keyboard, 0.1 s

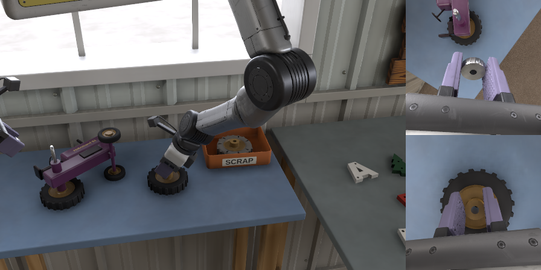R -101 697 902, -52 84 15, 28 0 96, 27. L -415 511 749, 37 84 40, 57 13 -81, 31. Base. Camera 749, 0 55 84, 100 0 0

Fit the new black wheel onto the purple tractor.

R> a1 r6 x26 L> x29
